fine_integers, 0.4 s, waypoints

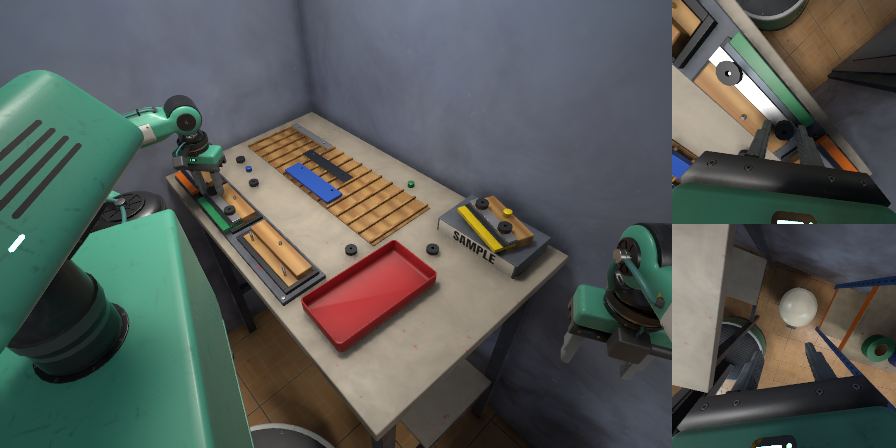R 604 -151 120, 0 -1 -100, 70 -71 1, 61. L 182 607 57, 0 0 -100, -81 59 0, 37. Base. Camera 216 -269 652, 23 69 -68, 92 -39 -9
60427,-15084,12017,29024,11836,-65,6056,18172,60690,5696,-14261,27985,-29,3676,0,0,0

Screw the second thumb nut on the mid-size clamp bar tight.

60434,-15075,11978,29023,11838,-63,6056,18173,60704,5664,-25445,18436,-40,3590,-4,0,-1
